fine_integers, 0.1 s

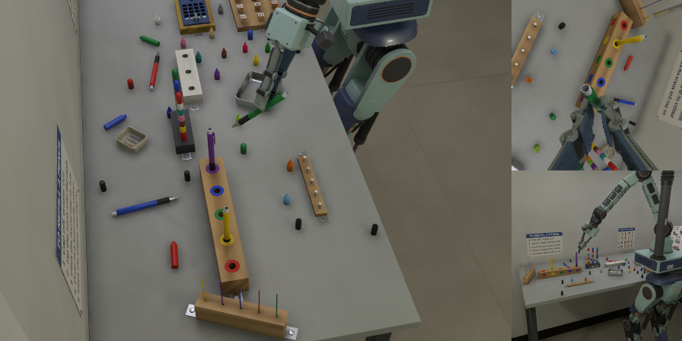R 366 424 1020, 44 28 -85, 65 56 52, 12. Base. Camera 615 1357 1921, -16 -63 -76, -97 24 0
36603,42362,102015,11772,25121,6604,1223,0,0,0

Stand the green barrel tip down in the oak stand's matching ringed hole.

39216,44601,103815,13687,25264,7266,33,-3,17,4
